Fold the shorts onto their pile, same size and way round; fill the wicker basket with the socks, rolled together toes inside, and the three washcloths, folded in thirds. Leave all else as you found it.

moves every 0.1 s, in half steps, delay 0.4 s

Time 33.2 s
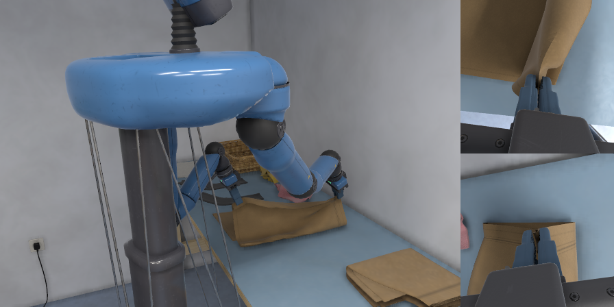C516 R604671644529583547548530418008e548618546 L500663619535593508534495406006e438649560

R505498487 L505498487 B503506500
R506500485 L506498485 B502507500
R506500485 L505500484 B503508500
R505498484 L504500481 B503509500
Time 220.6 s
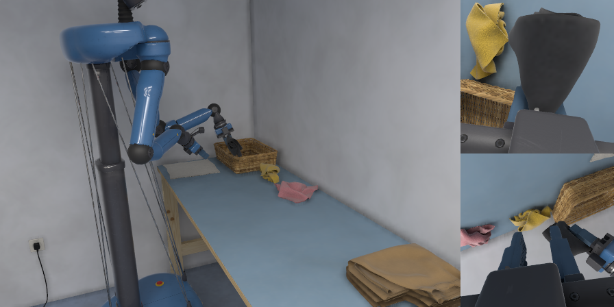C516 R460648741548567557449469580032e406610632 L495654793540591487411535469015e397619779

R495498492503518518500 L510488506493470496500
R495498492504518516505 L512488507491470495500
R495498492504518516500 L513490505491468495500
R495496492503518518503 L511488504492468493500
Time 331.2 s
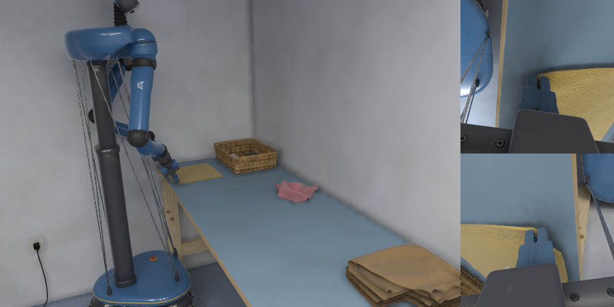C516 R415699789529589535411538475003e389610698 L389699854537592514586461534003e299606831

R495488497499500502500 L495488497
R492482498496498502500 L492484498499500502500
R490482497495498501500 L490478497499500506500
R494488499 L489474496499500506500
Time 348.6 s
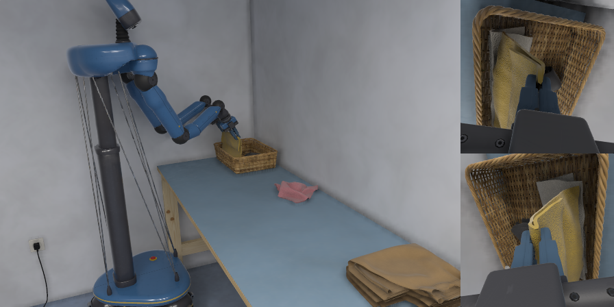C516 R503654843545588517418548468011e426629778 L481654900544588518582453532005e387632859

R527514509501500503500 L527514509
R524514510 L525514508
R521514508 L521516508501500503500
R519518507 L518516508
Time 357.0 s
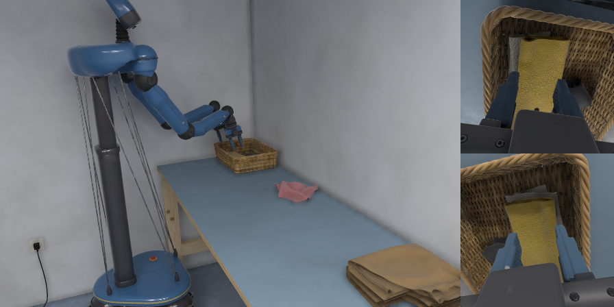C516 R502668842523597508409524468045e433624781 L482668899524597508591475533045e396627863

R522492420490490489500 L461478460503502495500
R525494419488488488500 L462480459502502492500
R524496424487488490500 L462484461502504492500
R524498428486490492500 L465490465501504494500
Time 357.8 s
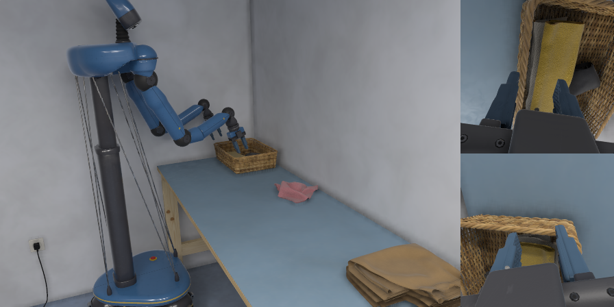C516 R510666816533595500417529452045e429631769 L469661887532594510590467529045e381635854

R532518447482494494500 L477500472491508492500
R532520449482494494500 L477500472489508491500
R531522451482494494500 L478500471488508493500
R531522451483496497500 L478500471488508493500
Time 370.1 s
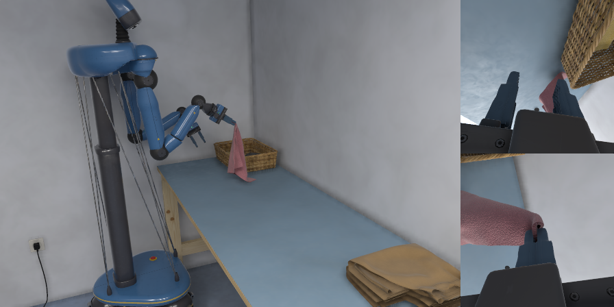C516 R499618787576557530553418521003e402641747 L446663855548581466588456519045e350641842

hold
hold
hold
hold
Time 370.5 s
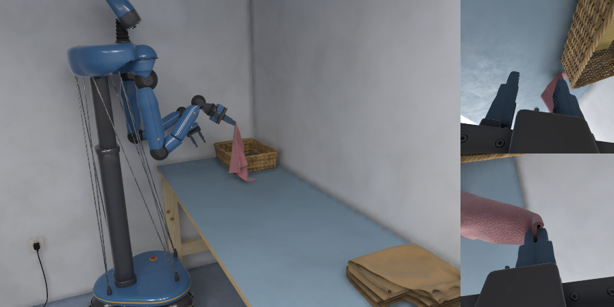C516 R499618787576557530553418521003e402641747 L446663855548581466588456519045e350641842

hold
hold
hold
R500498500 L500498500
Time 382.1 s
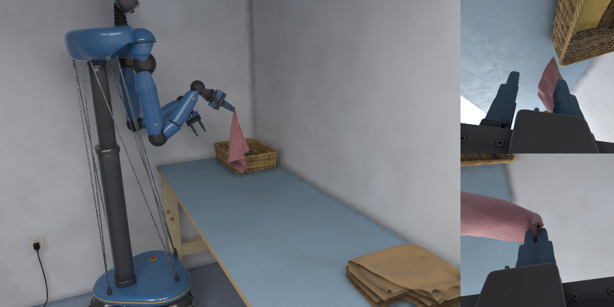C516 R498600787574557535551418526003e402622746 L448645852549578461587456521045e350623842

R492500502497480498500 L517506482483500497497
R492500502497480498500 L518504481483502497500
R493500500497480498500 L518504481485502498500
R493498500498480496500 L516504481485500498500
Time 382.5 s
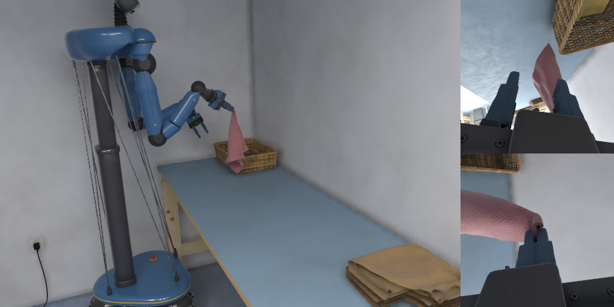C516 R497599787569557545545418535003e401622746 L452646848550571451587457525045e352623843

R493498500498480496500 L516504481482500499500
R490498501498480499500 L517504480482500499500
R490498501498480499500 L517504480482500499500
R491500499498480496500 L517504482482500499500
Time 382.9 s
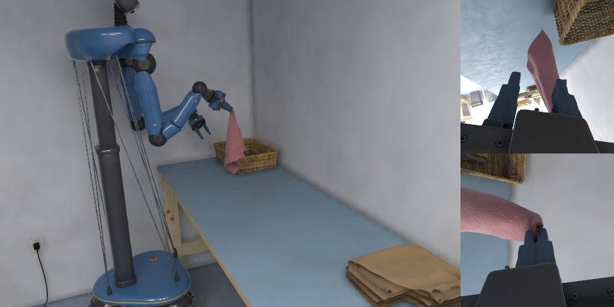C516 R495600787563557553537418543003e402622745 L456648844551564442586459530042e354623844

R491500499498480496500 L517506482484498500500
R490500501498480496500 L516506481483498501500
R490498501499480497500 L516504481481500500497
R490498501500480496500 L517504482481500500500
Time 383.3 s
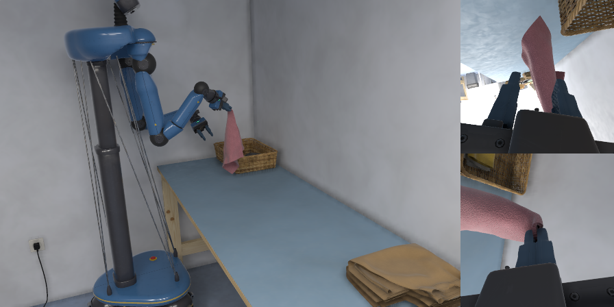C516 R493599788555556561529418549003e404622745 L459649839551555434586462535042e357622845

R490500501500482496500 L517504482483498501500
R490500501499482497500 L517504482483498501500
R490498501499480497500 L516504481483498501500
R490500501499480495500 L516504481482498503500
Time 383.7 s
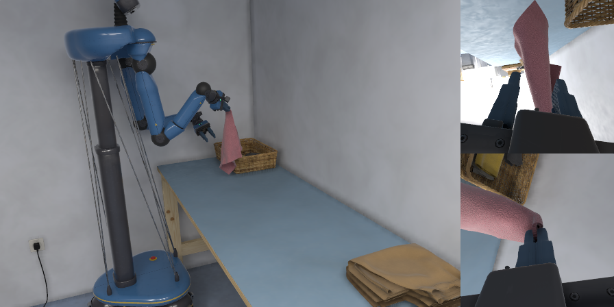C516 R491599788547556569519418554003e406622744 L463650835551546427586468540042e359622846

R488500500500480496500 L517504482482498503500
R488498500500480496500 L516504484482496503500
R488498500500480496500 L516504484484496504500
R487500502500480496500 L517506482484498504500
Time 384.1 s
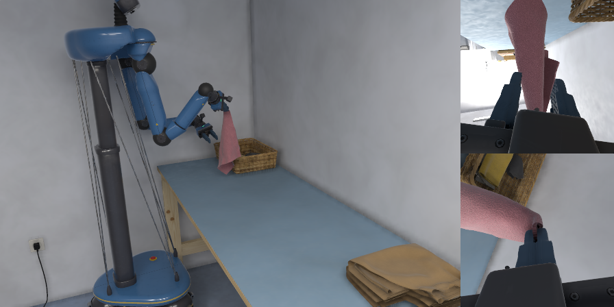C516 R489599788538555574509418556003e408622744 L467651831552536422586475545039e362622847

R487500502500480496500 L517504482483498506497
R488500500500480496500 L516504484483496506500
R488498500500480496500 L516506484483496506500
R487500502499480497500 L516506484483496506500
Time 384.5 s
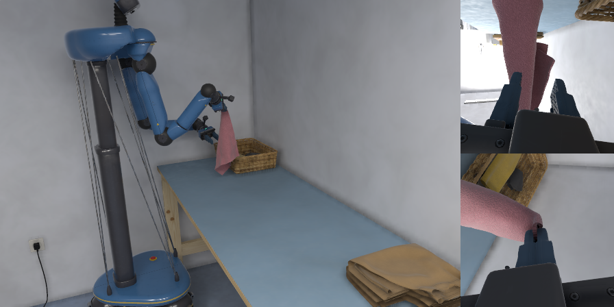C516 R486599788528554580498417556003e410621743 L471652828553527419585484550039e366621848

R488500500499482497500 L515504486485496505500
R493498500 L510502492
R496498500501496498500 L502500497497500501500
hold
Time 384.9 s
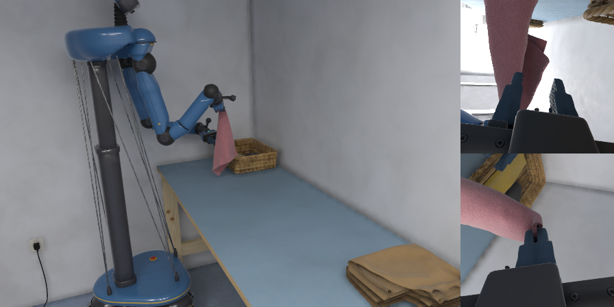C516 R484599788518553583487418555003e413621743 L475653824553519417584495553036e370620848

hold
R500500500
hold
hold
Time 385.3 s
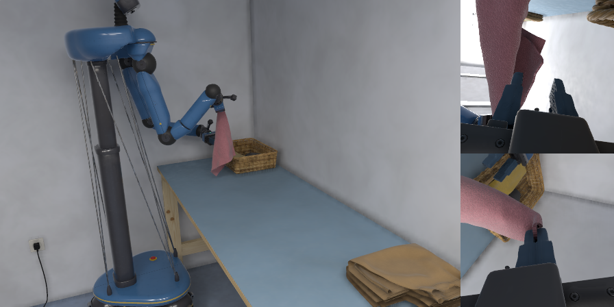C516 R482599788513553584482418554003e415621743 L477654822554515417584500555036e372620849

hold
hold
hold
hold
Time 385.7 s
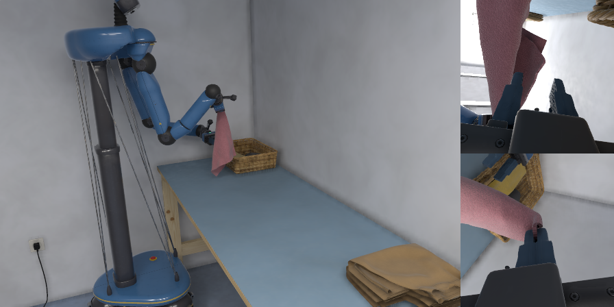C516 R482599788513553584482418554003e414621743 L476654822554515417584500555036e372620849

hold
hold
hold
hold
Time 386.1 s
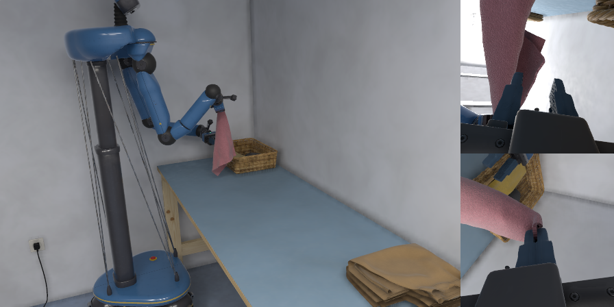C516 R482599788513553584482418554003e414621743 L476654822554515417584500555036e372620849

hold
hold
hold
hold
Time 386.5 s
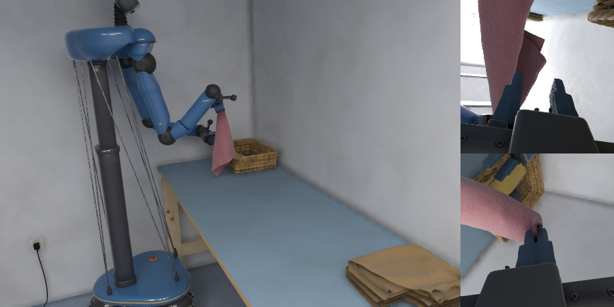C516 R482599788513553584482418554003e414621743 L476654822554515417584500555036e372620849

hold
hold
hold
hold
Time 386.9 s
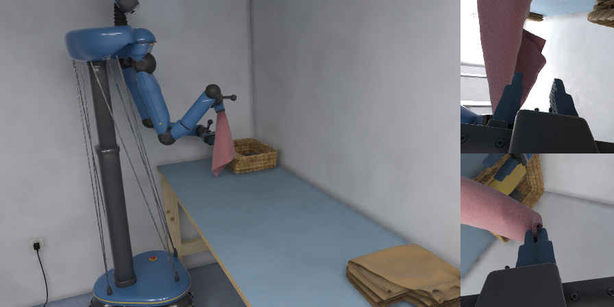C516 R482599788513553584482418554003e414621743 L476654822554515417584500555036e372620849

hold
hold
hold
hold
hold
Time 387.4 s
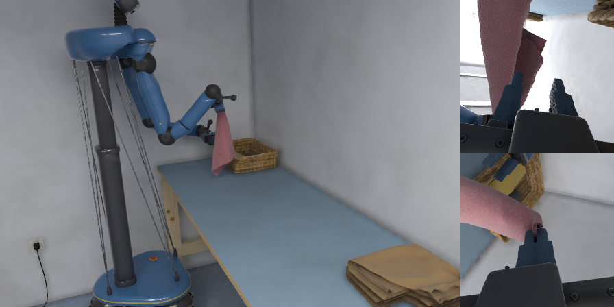C516 R482599788513553584482418554003e414621743 L476654822554515417584500555036e372620849

hold
hold
hold
hold
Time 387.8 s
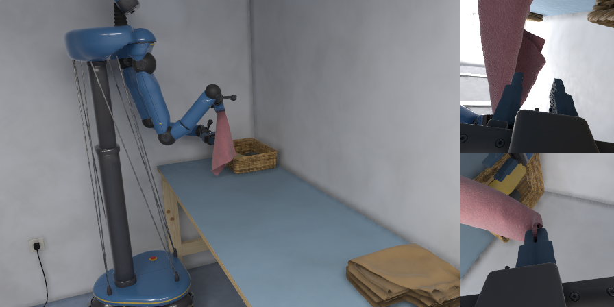C516 R482599788513553584482418554003e414621743 L476654822554515417584500555036e372620849

hold
hold
hold
hold
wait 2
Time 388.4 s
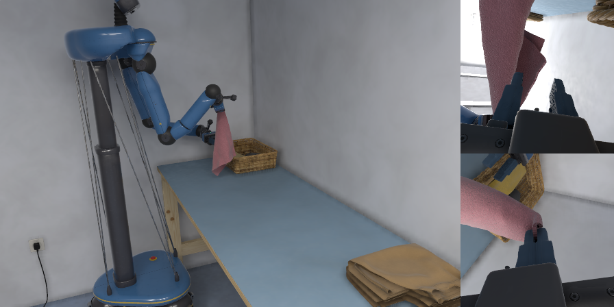C516 R482599788513553584482418554003e414621743 L476654822554515417584500555036e372620849

hold
hold
hold
hold
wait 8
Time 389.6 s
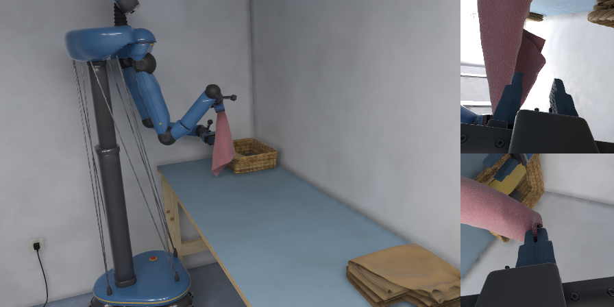C516 R482599788513553584482418554003e414621743 L476654822554515417584500555036e372620849

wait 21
L502498497
L513494489503502502500
L524490484507506504500
L526490480509508505500
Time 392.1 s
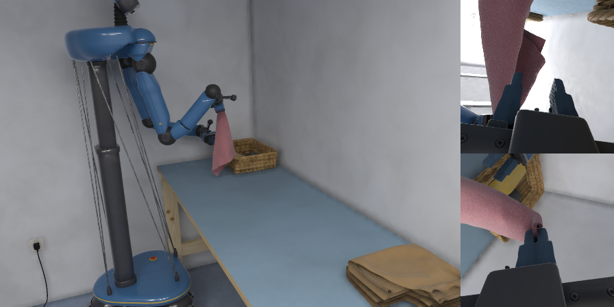C516 R482599788513553584482418554003e414621743 L476654822554515417584500555036e372620849

L525492478509510505500
L525494478509508505500
L524494479509508505500
L519496479509508505500
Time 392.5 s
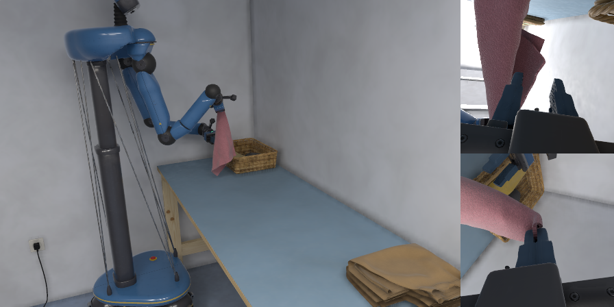C516 R482599788513553584482418554003e414621743 L480652820551519416585500552036e375619849

L517496480509508505500
L515498479509508505500
L513500478507506504497
L513500478506504501497
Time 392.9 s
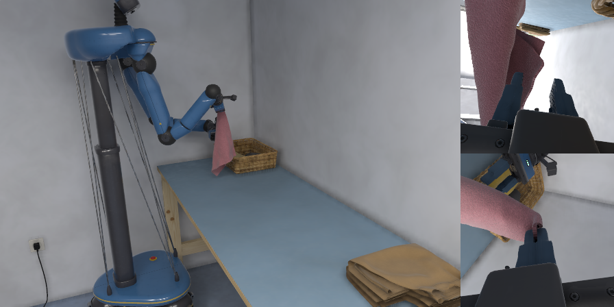C516 R482599788513553584482418554003e414621743 L485651815545526415589500546036e382617849

L512502477504504500500
L512504477503504502500
L510506478503502502500
L509508480503502502500
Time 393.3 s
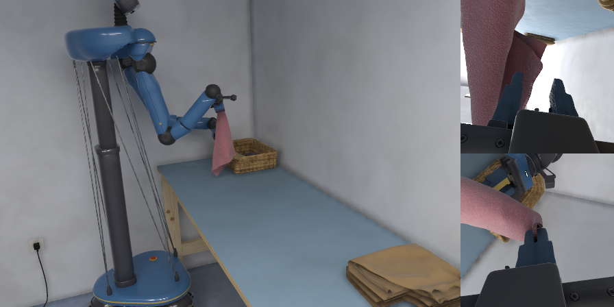C516 R482599788513553584482418554003e414621743 L488651810539532414591500542036e388615848

L508508479
L508510479502502501500
L508510482503502499500
L505506487
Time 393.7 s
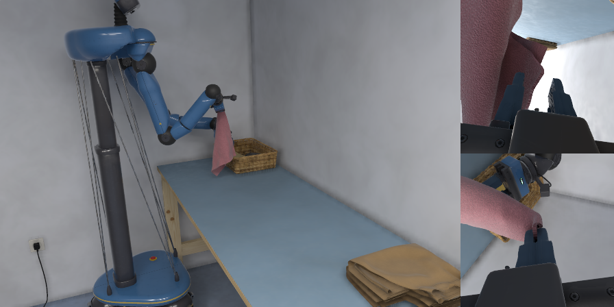C516 R482599788513553584482418554003e414621743 L491652805537535414592500540033e392613847

hold
hold
hold
hold
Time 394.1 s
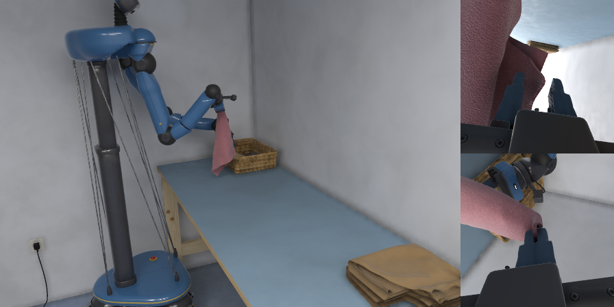C516 R482599788513553584482418554003e414621743 L493655801536537414592500538033e395611846

hold
L499500502
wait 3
L500500500500500500485
hold
hold
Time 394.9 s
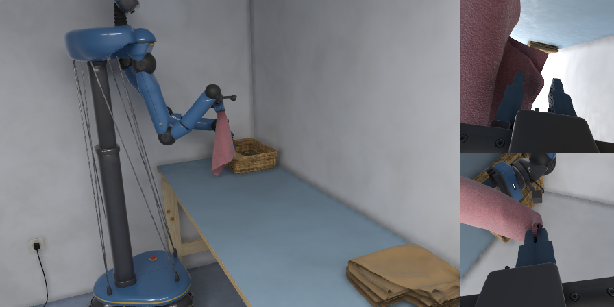C516 R482599788513553584482418554003e414621743 L493655801536537414592500538033e395611845

hold
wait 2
L500498500500500500490
hold
hold
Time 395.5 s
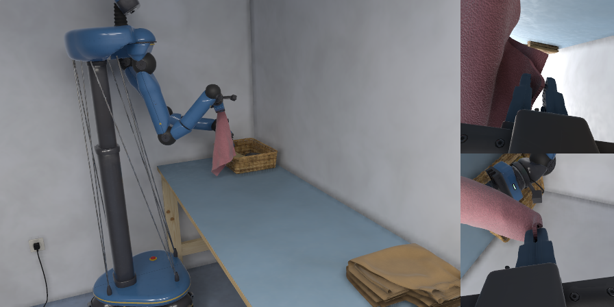C516 R482599788513553584482418554003e414621743 L493655801536537414592500538018e395611845

hold
L499500502500500500495
hold
L498500499
